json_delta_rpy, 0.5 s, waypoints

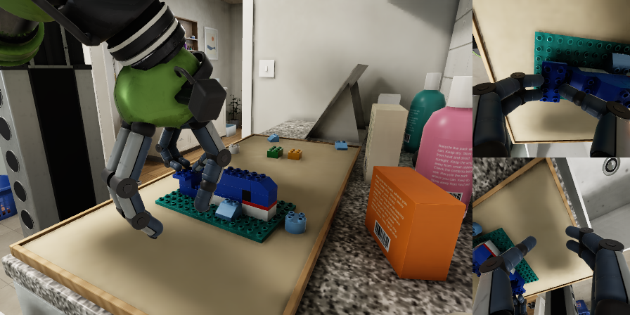R 616 -281 117, 1 0 -100, -36 -93 0, 43, tips 0 -31 145, 12 29 147, -12 30 146. L 472 -77 62, 4 0 -100, 100 -6 4, 19, tips 0 18 128, 12 -18 130, -12 -18 130. Base. Camera 793 -476 251, -46 84 -30, 88 48 0

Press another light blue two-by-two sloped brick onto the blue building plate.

{"right": {"position": {"x": -0.3, "y": -0.1, "z": 2.6}, "rotation": {"roll": 0.0, "pitch": 0.1, "yaw": 0.0}, "grip": 0.35, "thumb": {"thumb_x": 0.0, "thumb_y": -0.2, "thumb_z": 0.0}, "index": {"index_x": 0.0, "index_y": 0.4, "index_z": 0.1}, "middle": {"middle_x": 0.0, "middle_y": -0.1, "middle_z": -0.1}}, "left": {"position": {"x": -0.9, "y": 0.3, "z": 35.2}, "rotation": {"roll": -0.1, "pitch": 1.5, "yaw": 0.0}, "grip": 0.19, "thumb": {"thumb_x": 0.0, "thumb_y": 2.4, "thumb_z": 1.1}, "index": {"index_x": 0.0, "index_y": -2.3, "index_z": 1.0}, "middle": {"middle_x": 0.0, "middle_y": -2.1, "middle_z": 0.2}}}
